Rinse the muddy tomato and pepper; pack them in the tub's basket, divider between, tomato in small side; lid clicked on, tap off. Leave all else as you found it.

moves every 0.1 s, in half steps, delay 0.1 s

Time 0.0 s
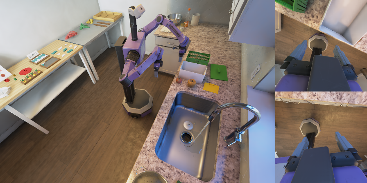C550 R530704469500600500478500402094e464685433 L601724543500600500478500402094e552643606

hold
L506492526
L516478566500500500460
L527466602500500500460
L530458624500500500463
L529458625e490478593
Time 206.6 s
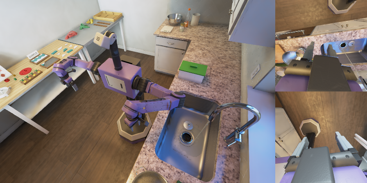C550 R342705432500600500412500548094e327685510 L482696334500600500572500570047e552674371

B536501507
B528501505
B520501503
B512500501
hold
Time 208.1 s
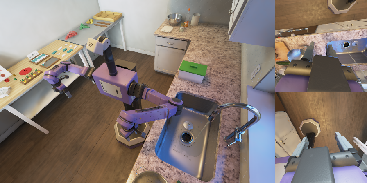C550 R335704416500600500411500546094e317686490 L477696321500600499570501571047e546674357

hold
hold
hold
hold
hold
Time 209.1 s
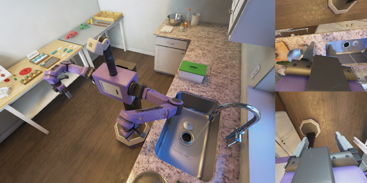C550 R335704416500600500411500546094e317686490 L477696321500600499570501571047e546674357

hold
hold
hold
hold
hold
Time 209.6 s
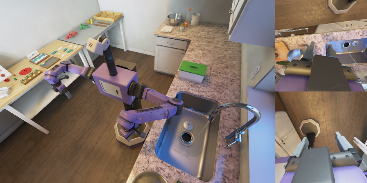C550 R335704416500600500411500546094e317686490 L477696321500600499570501571047e546674357

hold
hold
hold
hold
hold
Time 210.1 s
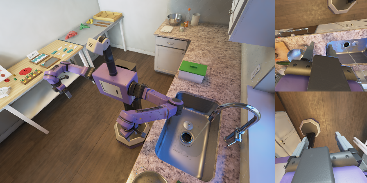C550 R335704416500600500411500546094e317686490 L477696321500600499570501571047e546674357

hold
hold
hold
hold
hold
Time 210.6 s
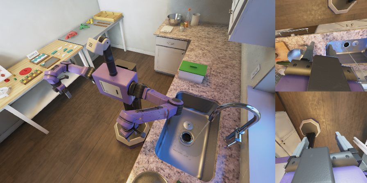C550 R335704416500600500411500546094e317686490 L477696321500600499570501571047e546674357

hold
hold
hold
hold
hold
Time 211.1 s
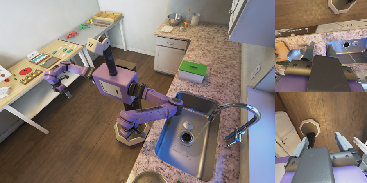C550 R335704416500600500411500546094e317686490 L477696321500600499570501571047e546674357

hold
hold
hold
hold
hold
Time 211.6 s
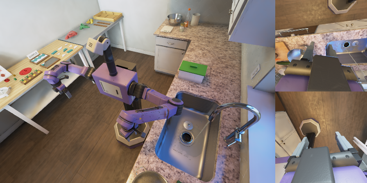C550 R335704416500600500411500546094e317686490 L477696321500600499570501571047e546674357

hold
hold
hold
hold
hold
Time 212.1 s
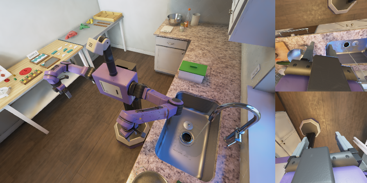C550 R335704416500600500411500546094e317686490 L477696321500600499570501571047e546674357

hold
hold
hold
hold
hold
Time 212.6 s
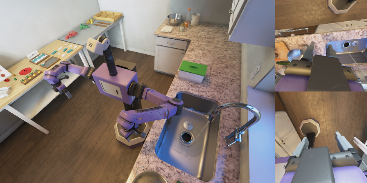C550 R335704416500600500411500546094e317686490 L477696321500600499570501571047e546674357

hold
hold
hold
hold
hold
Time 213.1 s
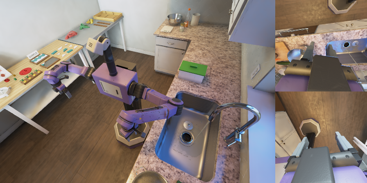C550 R335704416500600500411500546094e317686490 L477696321500600499570501571047e546674357

hold
hold
hold
hold
hold
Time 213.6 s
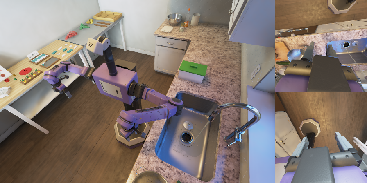C550 R335704416500600500411500546094e317686490 L477696321500600499570501571047e546674357

hold
hold
hold
hold
hold
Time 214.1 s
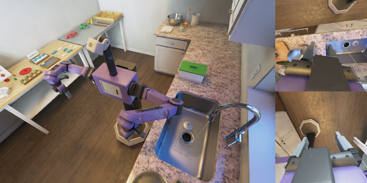C550 R335704416500600500411500546094e317686490 L477696321500600499570501571047e546674357

hold
hold
hold
hold
hold
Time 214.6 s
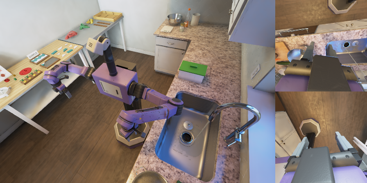C550 R335704416500600500411500546094e317686490 L477696321500600499570501571047e546674357

hold
hold
hold
hold
hold
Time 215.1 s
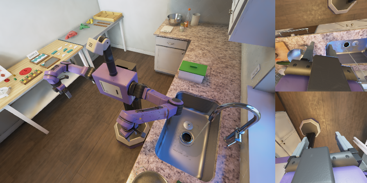C550 R335704416500600500411500546094e317686490 L477696321500600499570501571047e546674357

hold
hold
hold
hold
hold
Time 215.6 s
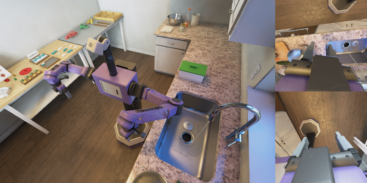C550 R335704416500600500411500546094e317686490 L477696321500600499570501571047e546674357

hold
hold
hold
hold
hold
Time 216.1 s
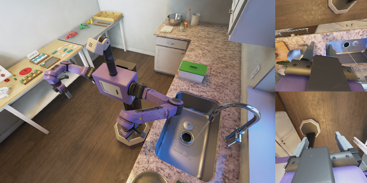C550 R335704416500600500411500546094e317686490 L477696321500600499570501571047e546674357

hold
hold
hold
hold
hold
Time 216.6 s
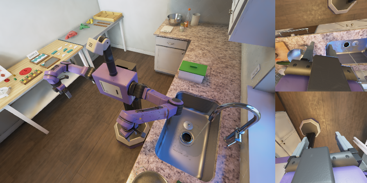C550 R335704416500600500411500546094e317686490 L477696321500600499570501571047e546674357

hold
hold
hold
hold
L522486454493490502500
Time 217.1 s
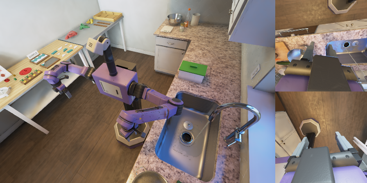C550 R335704416500600500411500546094e317686490 L477696321500600499570501571047e546674357

L547470407486480505500
L573462372480470505500
L589464366481468503500
L604470372481466501500
L614474381482466497500
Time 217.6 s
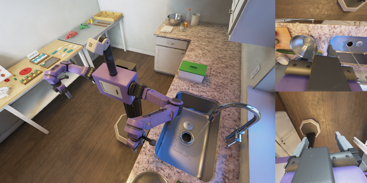C550 R335704416500600500411500546094e317686490 L489690301498599490558510581047e545674357

L625482392483464494500
L635488403486464490494
L645494418488464489500e501508498
L653498430489466485500e501514496
L659504444492466483500
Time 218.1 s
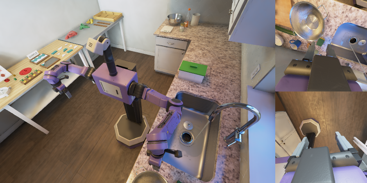C550 R335704416500600500411500546094e317686490 L516687281506598481536516592041e545674356

L664510458497464481500
L666516473499464479500
L667520486502466478500
L667524500504468478500
L668528513506468477500
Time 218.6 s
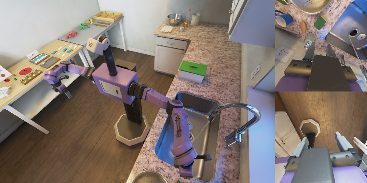C550 R335704416500600500411500546094e317686490 L549690273523596484515513598041e545676356

L666532529510468478500
L661536540512468476500
L656540551514468477500
L652544560517470475500
L646548573519470476500
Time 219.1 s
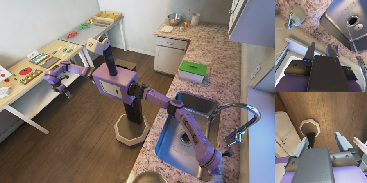C550 R335704416500600500411500546094e317686490 L583697280539592499493504600041e547678357

L642550583521472476500
L635552591522472479500
L627554597524474479500
L616556603526474480500
L602554599525476482500
